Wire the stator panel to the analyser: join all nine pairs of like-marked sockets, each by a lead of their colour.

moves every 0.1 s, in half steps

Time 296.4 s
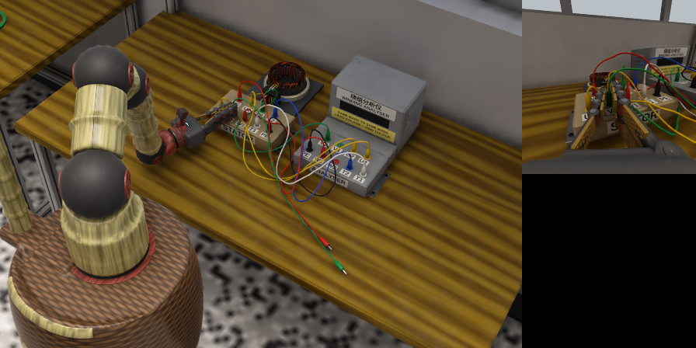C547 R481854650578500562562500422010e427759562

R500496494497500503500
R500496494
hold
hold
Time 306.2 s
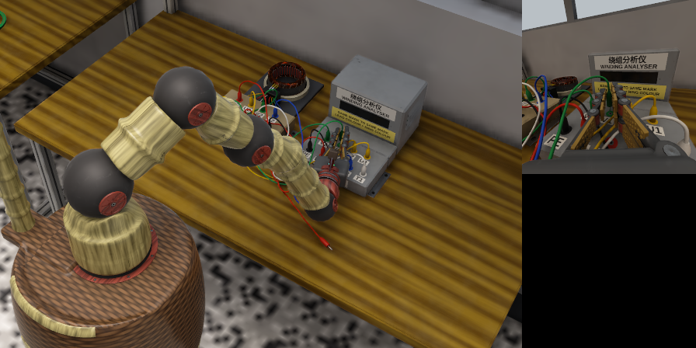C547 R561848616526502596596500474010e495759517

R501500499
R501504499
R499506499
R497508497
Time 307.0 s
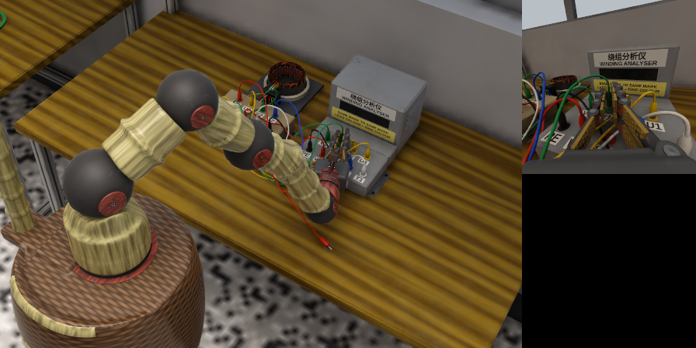C547 R561850616526501596596500474010e496761517

R496514498499500501500
R495526497
R492538494494500503500
R489548491490500504500
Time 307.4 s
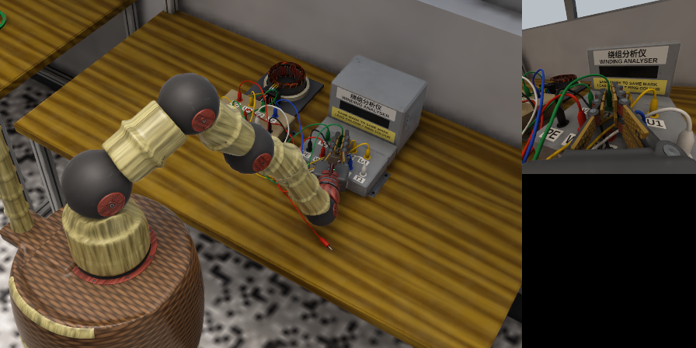C547 R561852616526501597597500474010e496764517

R488556489487502504500
R485566486486502505500
R485568486
R486558488e486514491
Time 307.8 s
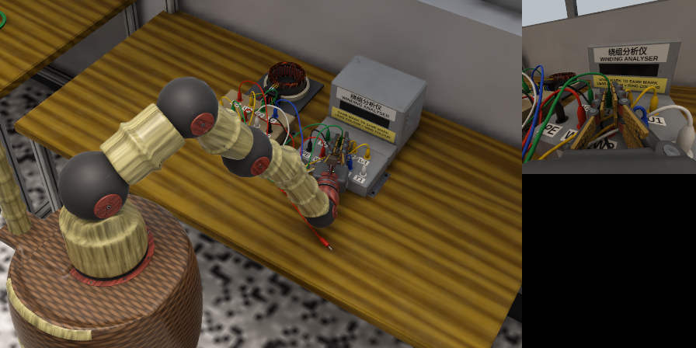C547 R561854616526501596596498474010e496767517

R492528494493500507500e486502491
R496504498498500504500e490494495
R497498500
R497496500500500503500
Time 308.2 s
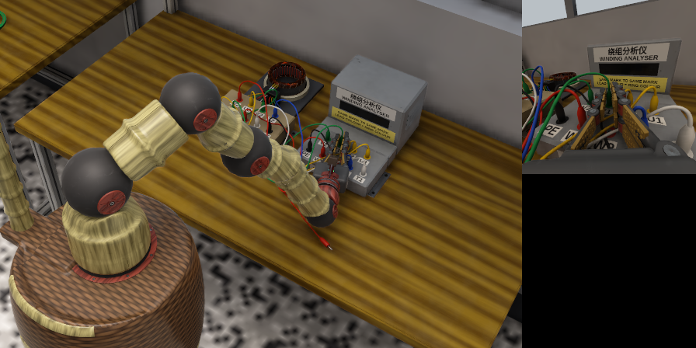C547 R561854616526502596597499474010e495766516

hold
hold
R497496497501502501513
hold
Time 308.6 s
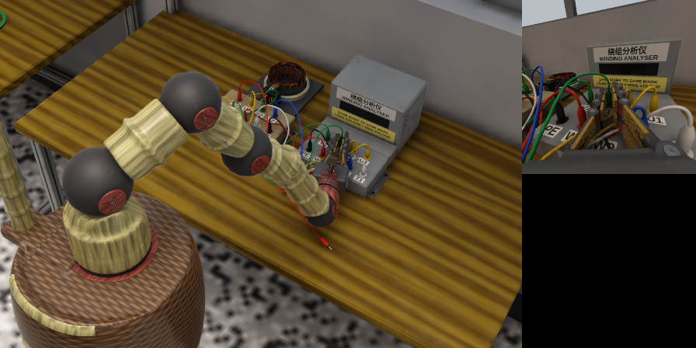C547 R561854616527501596596499473010e495765516

hold
hold
hold
R499494499
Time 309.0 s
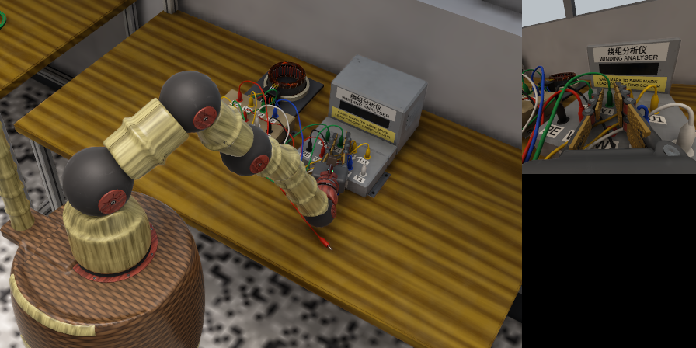C547 R561854616527502596596500473023e494765516

hold
hold
hold
R494492481
R486484461499498501500
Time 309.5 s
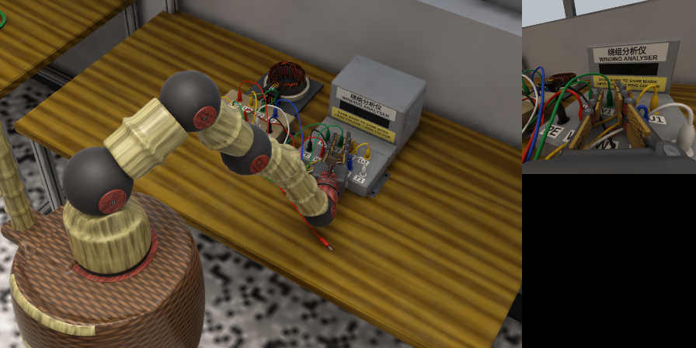C547 R561853615527501596596500473023e494764516

R481468439492490500500
R478448431484482501500
R481430434474476501500
R479422444469472501500
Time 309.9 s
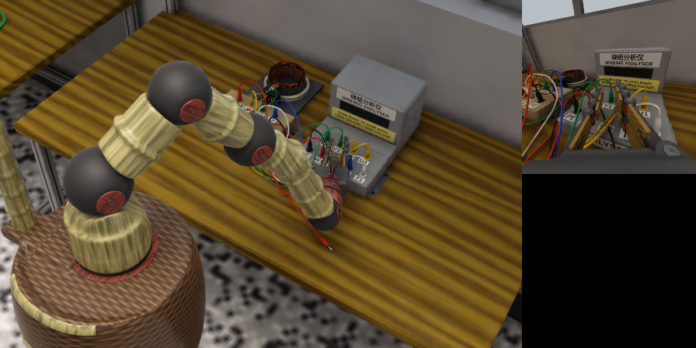C547 R557845602518512598598498482023e496747508

R480420445462468499500
R475430436455464500505
R477448421450464499500
R475472407449466497500
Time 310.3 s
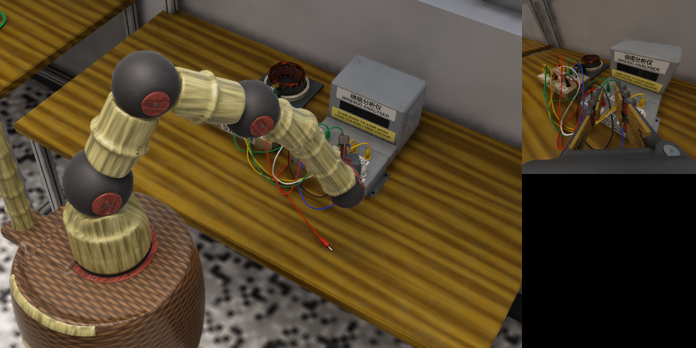C547 R553832589498540591600496504023e497720500

R474500399448468496500
R477516400446468494500
R477528400445470490500
R478530401445472487500
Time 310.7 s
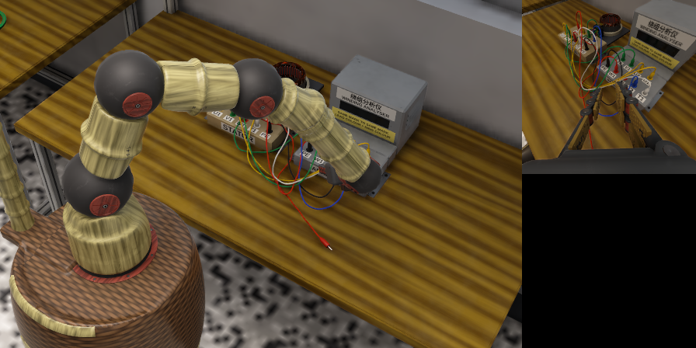C547 R549835569484570569597497526028e498705497

R478534401446474484500
R478538401446474482500
R481550410446474479500
R484562423447476477500
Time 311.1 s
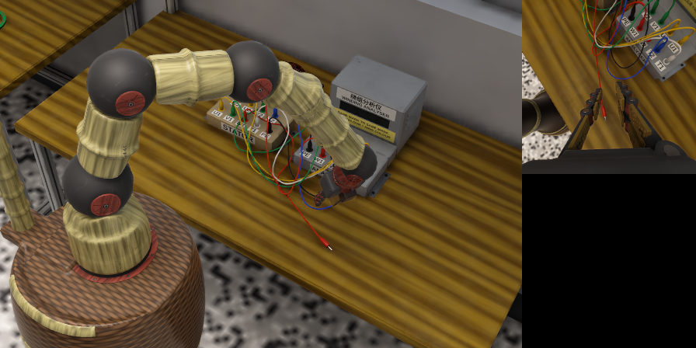C547 R546843549485592537590498543028e496698499

R489572446450478478500
R495572470457480479500
R498558489467482481500
R497540494474486483500
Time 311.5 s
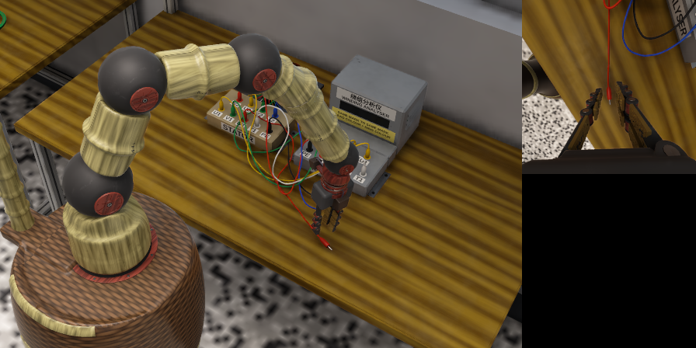C547 R545858542495600507583500555028e497702509

R497516497484492488500
R495504497
hold
hold
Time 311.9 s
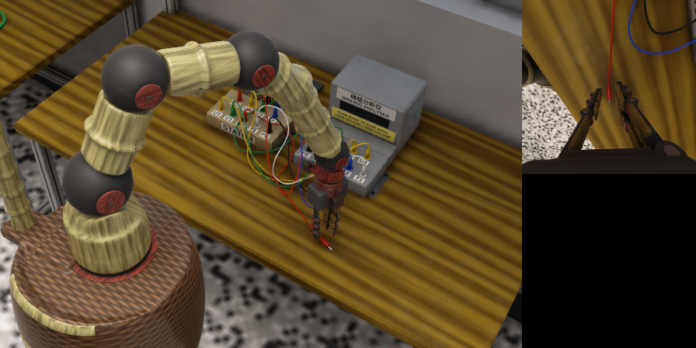C547 R545861542500600500582500558028e496703512

hold
hold
R497514503500502500492
R496530501
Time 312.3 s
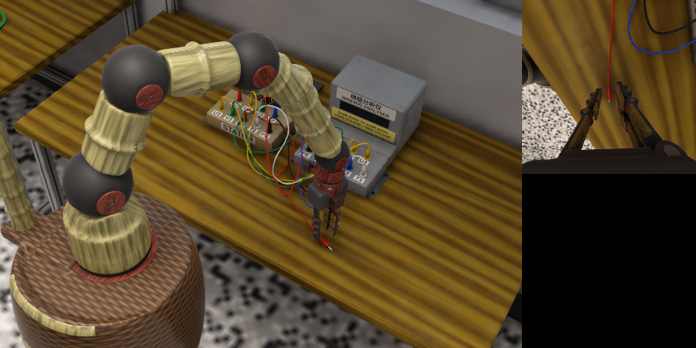C547 R545862542500600500582500558028e497704512

R494536500500502500500
R499528501
R499516501
R496506498500500500474
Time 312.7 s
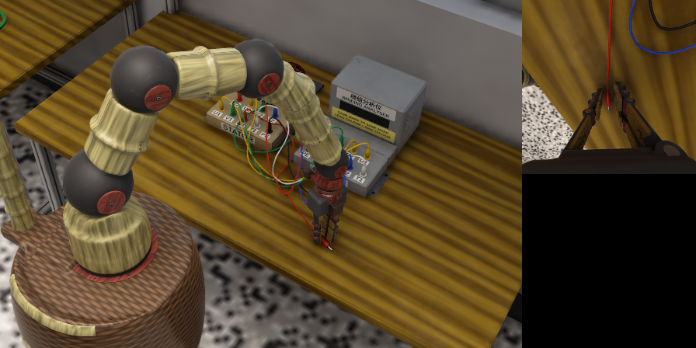C547 R545868542500600500582500557020e499709514

R493502495500500500500
R493502495
hold
hold
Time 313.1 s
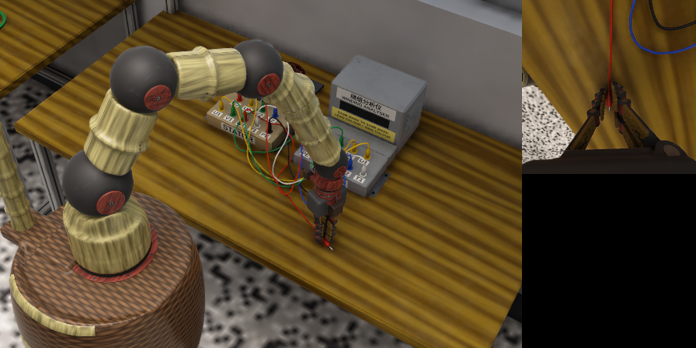C547 R545868542500600500582499557011e499709514

R495482497
R495458497501500501500
R499428501511504501500
R497412505522510504500
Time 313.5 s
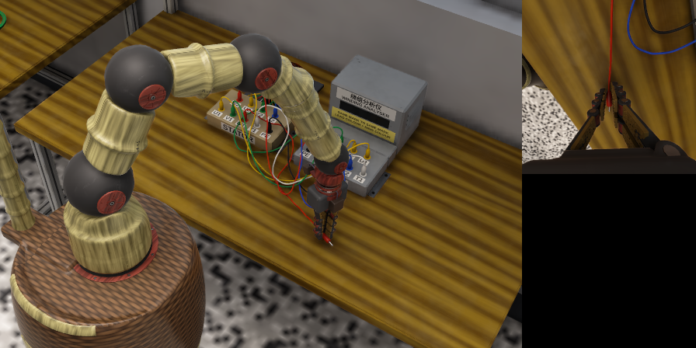C547 R545863542500600501582499557010e497703511

R498406513532516506500
R502406523541518509500
R505412536548520511500
R510418550552522510500
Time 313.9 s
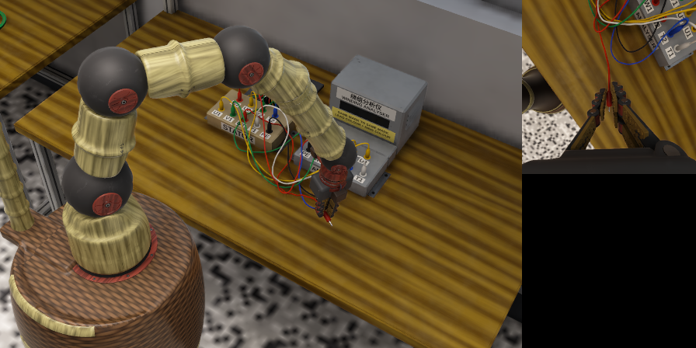C547 R545843546497596529589490544010e491692500

R512426564553522509500
R514434576553522509500
R515446583553524509500
R517458587556524509500
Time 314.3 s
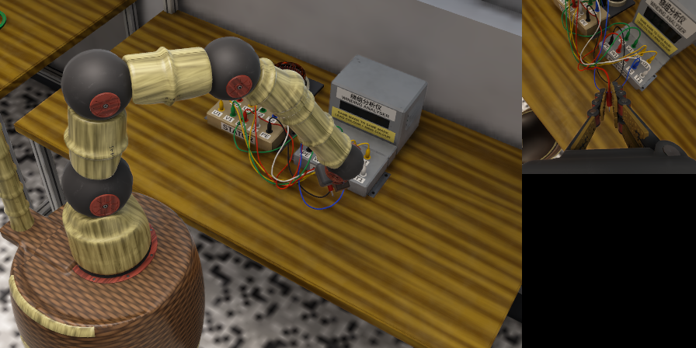C547 R547832559498582557595484527010e488694494

R518466589555524507500
R519470590555524507500e518558514
R518476592555524507500e530558527
R518486592555524507500
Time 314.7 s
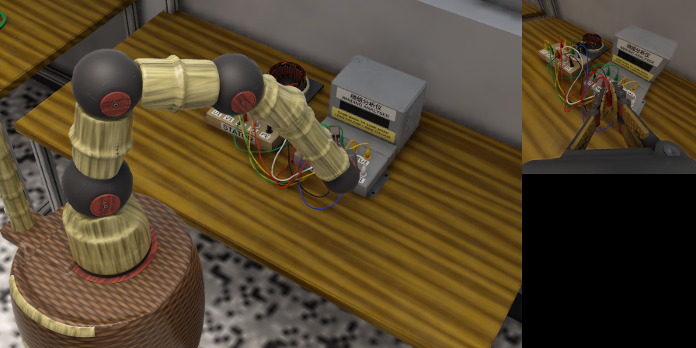C547 R552825579506552585599484503010e490704496

R515508586555524507500
R516528577555524507500
R510550556549522507500
R509562537541520506500
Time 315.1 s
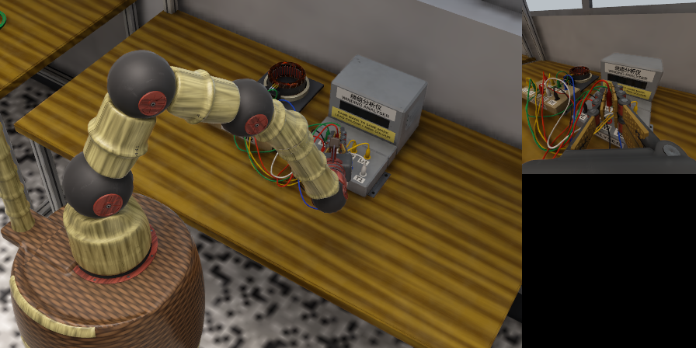C547 R555829594516524596599492486010e495727504

R504568523534518505500
R501572516527514503500
R498560510518510502500
R497542505
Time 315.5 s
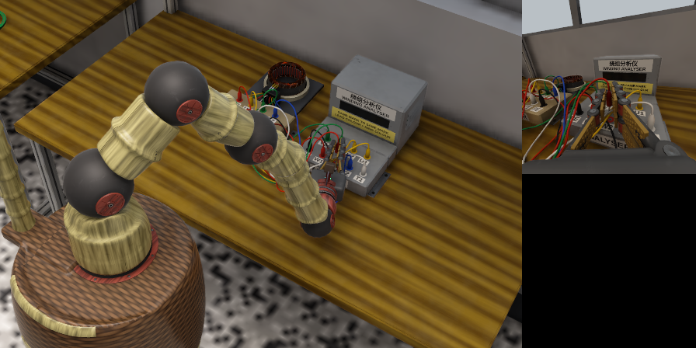C547 R556845599525502597597500475010e497750509

R499520501
R496506498
hold
hold
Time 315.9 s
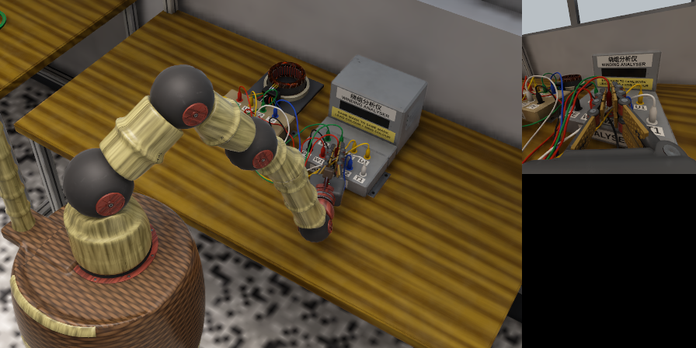C547 R556848599526502596596500473010e497753509

R497502503
R496506504
R493504507
R490498509
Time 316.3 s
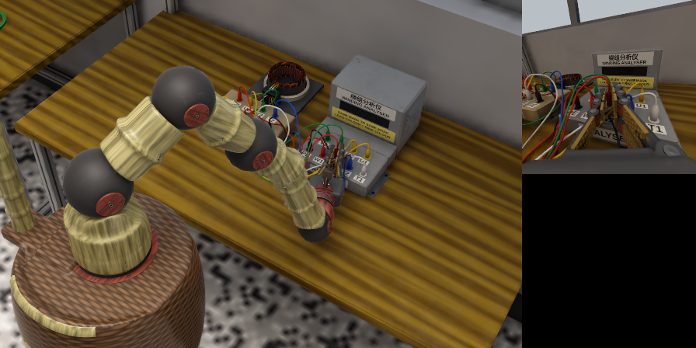C547 R556849600526502596596500474010e497754510

R487496512
R487496512
R491496508
hold
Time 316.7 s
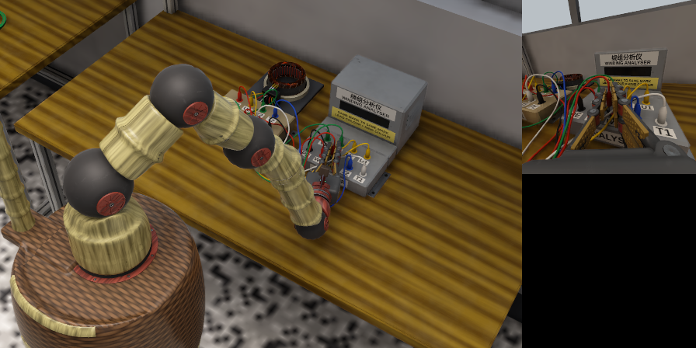C547 R554849603527502596596500473010e496754511

R502494493
R508492485
R511492482
R509492486
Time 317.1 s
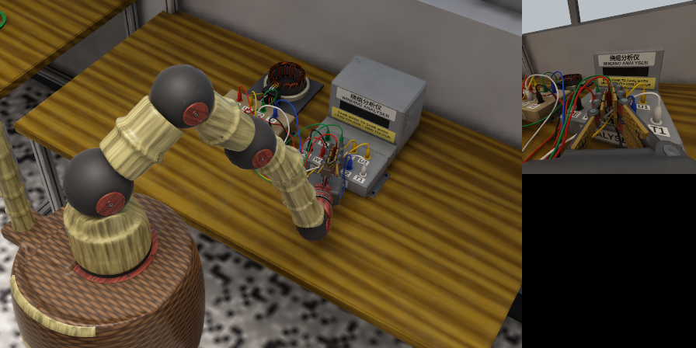C547 R555849601526502596596500474010e497754510

hold
hold
R496496498
hold
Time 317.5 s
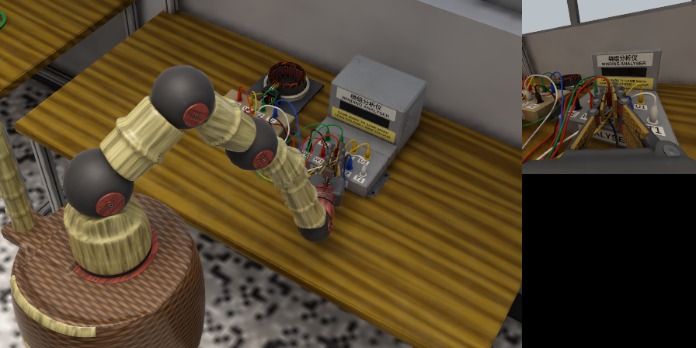C547 R557848600526502596596500474010e497753509

hold
hold
R499498499
R499500499
R497502500
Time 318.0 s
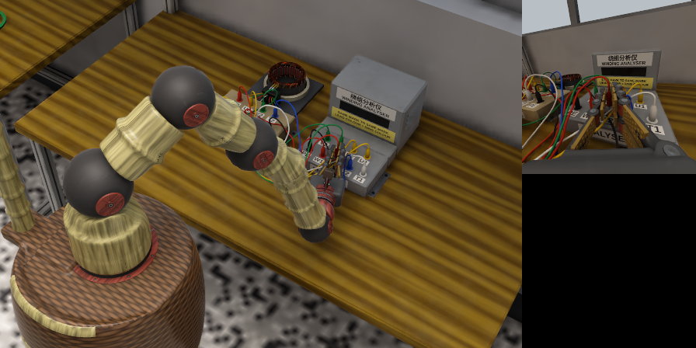C547 R557849599526502596596500474010e497754509

R497504500
R497508500
R496508498
R496504498
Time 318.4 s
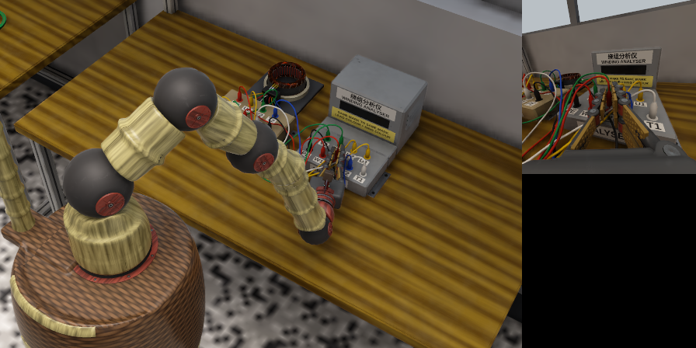C547 R557851599527501596596500473010e497756509

hold
hold
R496512498
R495524497497500500500
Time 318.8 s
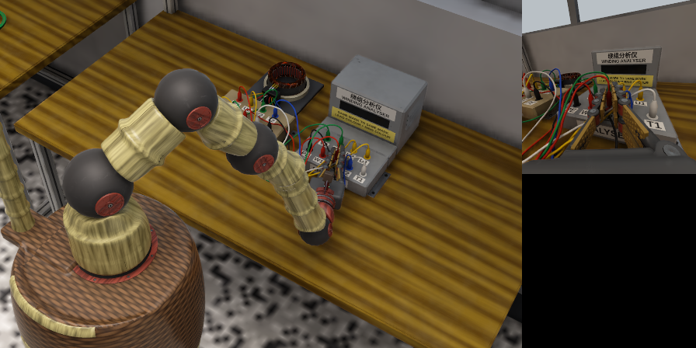C547 R557851599526501596596500474010e497757509

R493534495494500503500
R489540494491500502500
R486548491487502504500e494520500
R485558489486502505500
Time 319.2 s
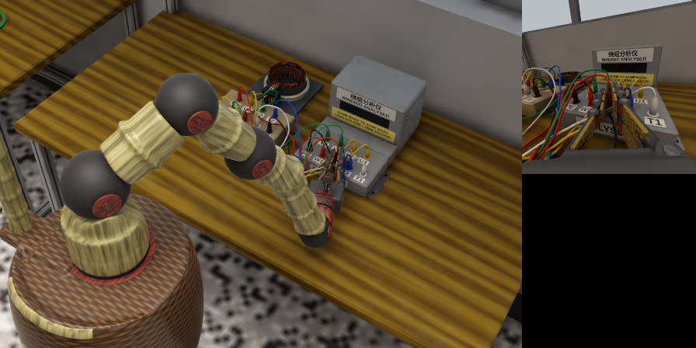C547 R557853599526500596596498474010e498760510

R485558489
R486546491
R490524495493500507500
R496502498497500505500
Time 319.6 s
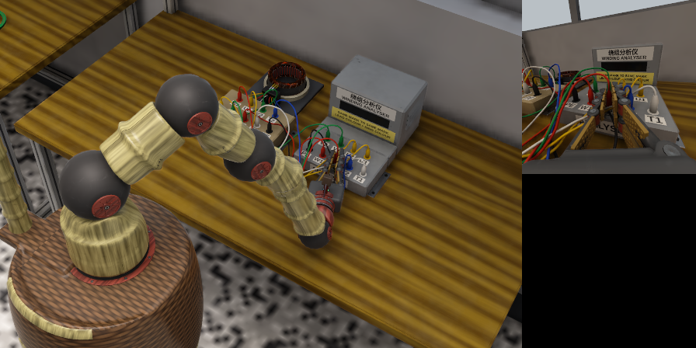C547 R557854599526500597597499474010e497761510

R497498500498500504500
R497496500
hold
hold
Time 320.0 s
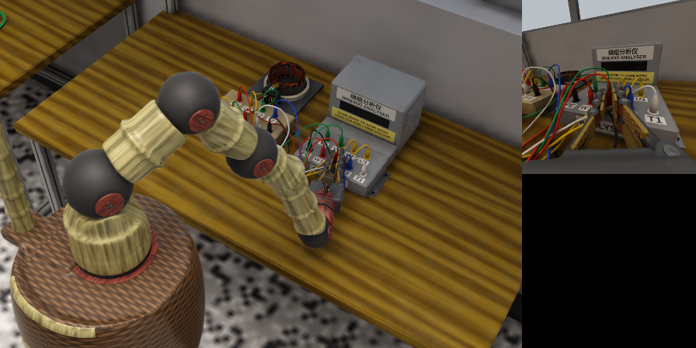C547 R557854599526501597597499474010e497760509

R496496498499502501513
R497496497
hold
hold
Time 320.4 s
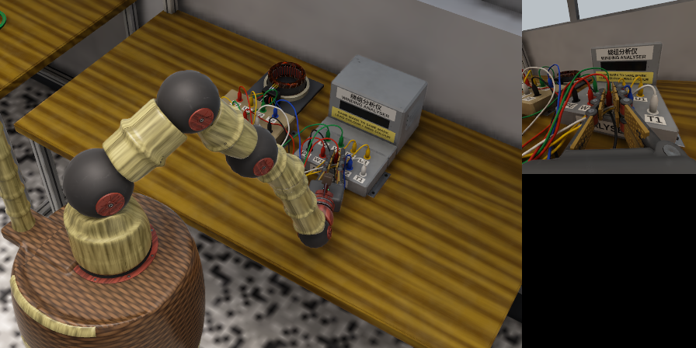C547 R557854599527501596596500473018e497759509

R496496498
hold
hold
hold
R493492480
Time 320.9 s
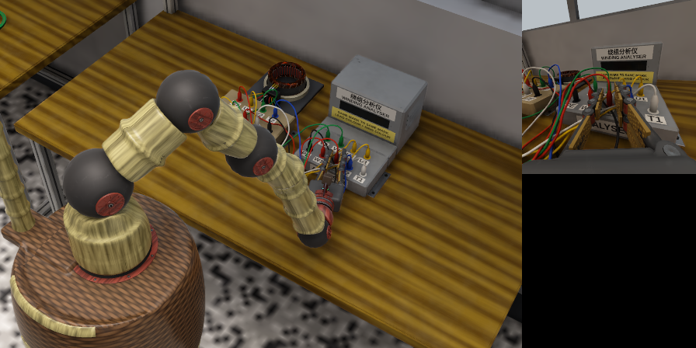C547 R556854599527502596596500473023e497758509

R486484461
R482466444
R481448439
R482432444
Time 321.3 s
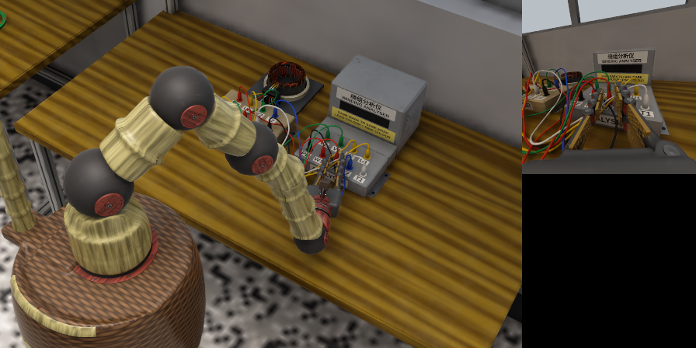C547 R554848589527502596596500473023e497751504

R484424452501498499522
R488420460
R489418464
R489418467
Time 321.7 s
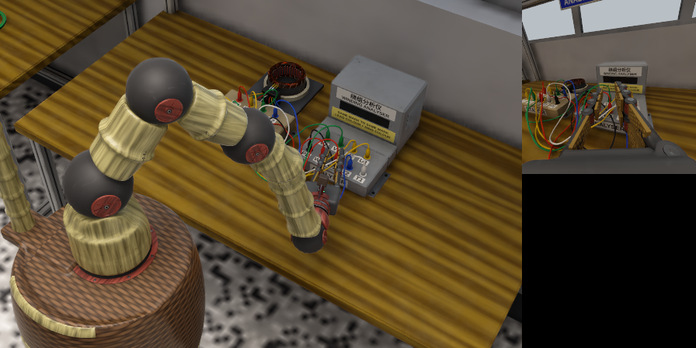C547 R551833580527502596596500473028e495735498

R489422470
R490440477
R494460487
R496480496
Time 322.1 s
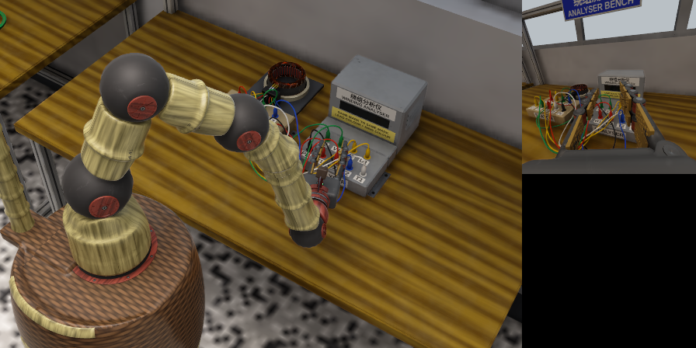C547 R550822575527502596596500473045e492724494

R499490499
hold
hold
hold
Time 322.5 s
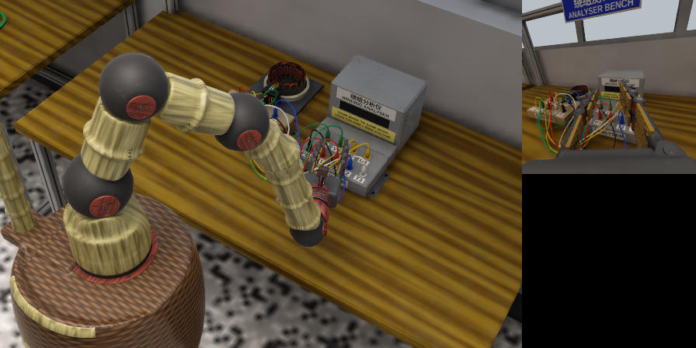C547 R550821575527502596596500473045e492724494

hold
hold
hold
hold
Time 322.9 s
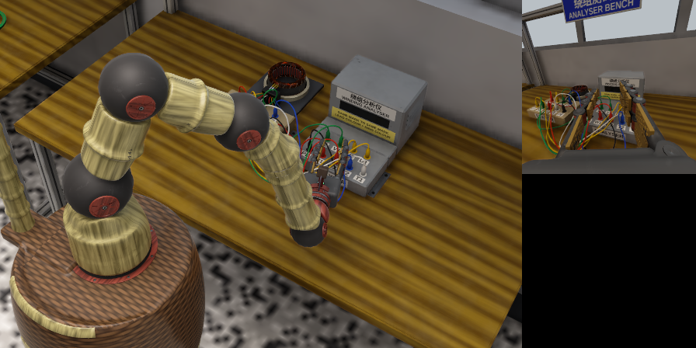C547 R550821575527501596596500473045e492724494

R497496500
hold
hold
hold
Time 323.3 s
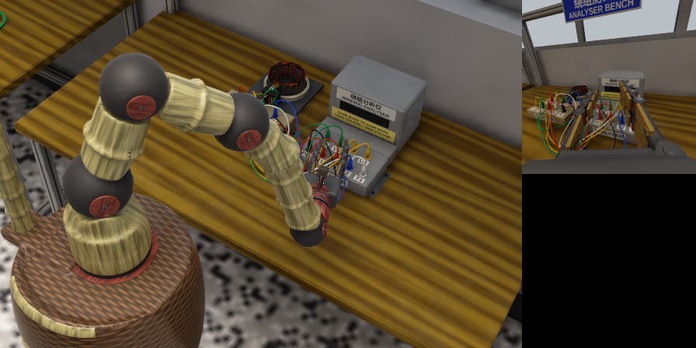C547 R550821575527501596596500473045e492724494

done
